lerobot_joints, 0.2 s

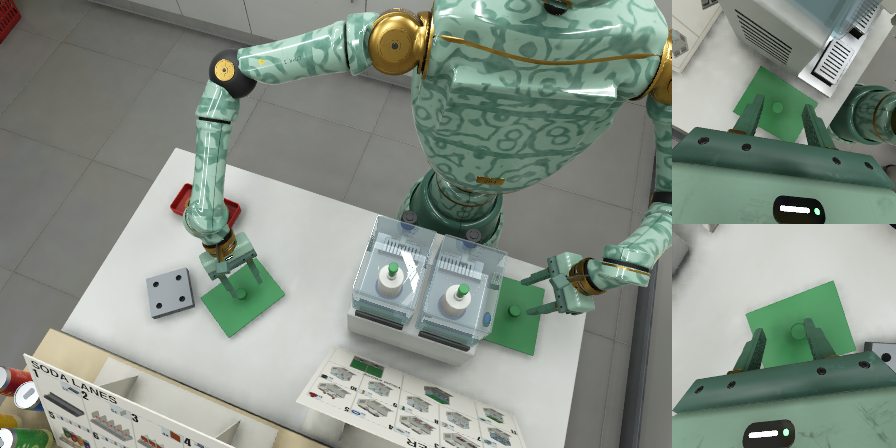R joints 41 80 -70 78 132 -43 -55, 424 -519 832, 38 31 -87, 65 -76 1, 54. L joints 22 29 -31 120 90 -110 3, 382 104 900, 8 -48 -87, -99 -16 0, 54. Torso joints 363. Base. Camera 719 -230 1869, -42 -9 -90, -15 99 -3
{"right_j1.pos": 41.2, "right_j2.pos": 79.6, "right_j3.pos": -70.1, "right_j4.pos": 78.0, "right_j5.pos": 132.2, "right_j6.pos": -43.1, "right_j7.pos": -55.4, "right_grip.pos": 49, "left_j1.pos": 22.3, "left_j2.pos": 29.3, "left_j3.pos": -31.1, "left_j4.pos": 120.2, "left_j5.pos": 89.7, "left_j6.pos": -110.5, "left_j7.pos": 3.5, "left_grip.pos": 49, "t1.pos": 362.8, "forward.pos": 0.0, "left.pos": 0.0, "turn_left.pos": 0.0}

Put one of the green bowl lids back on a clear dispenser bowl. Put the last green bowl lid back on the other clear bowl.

{"right_j1.pos": 41.1, "right_j2.pos": 79.5, "right_j3.pos": -70.1, "right_j4.pos": 77.8, "right_j5.pos": 132.3, "right_j6.pos": -43.1, "right_j7.pos": -55.5, "right_grip.pos": 49, "left_j1.pos": 15.8, "left_j2.pos": 26.6, "left_j3.pos": -29.0, "left_j4.pos": 115.5, "left_j5.pos": 80.7, "left_j6.pos": -103.3, "left_j7.pos": -5.5, "left_grip.pos": 49, "t1.pos": 363.5, "forward.pos": 0.0, "left.pos": 0.1, "turn_left.pos": 0.0}
